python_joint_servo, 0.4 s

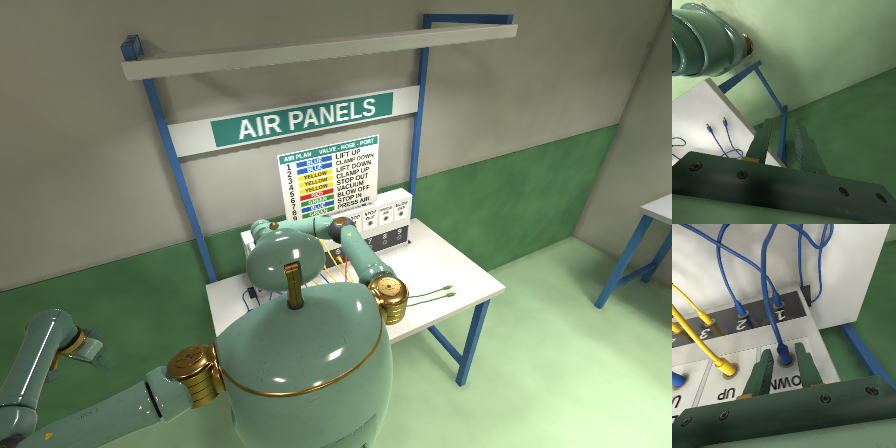R joints 103 9 -101 70 97 -82 90, 639 -29 225, 46 0 -89, 0 100 0, 31. L joints 83 106 -68 114 137 -105 3, 327 499 277, 15 -14 -98, 65 76 -1, 31. Torso joints 338. Base. Camera -462 119 1079, 77 -33 -55, -42 -91 -4
right.servo_j([1.791, 0.160, -1.765, 1.229, 1.696, -1.439, 1.573])
right.gripper.move(0.031)
left.servo_j([1.454, 1.842, -1.179, 1.996, 2.392, -1.840, 0.056])
left.gripper.move(0.031)
torso.move(0.338)
base.move(0.000, 0.000, 0.000)

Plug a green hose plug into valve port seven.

right.servo_j([1.844, 0.215, -1.748, 1.349, 1.736, -1.483, 1.599])
left.servo_j([1.454, 1.843, -1.178, 1.998, 2.393, -1.840, 0.057])
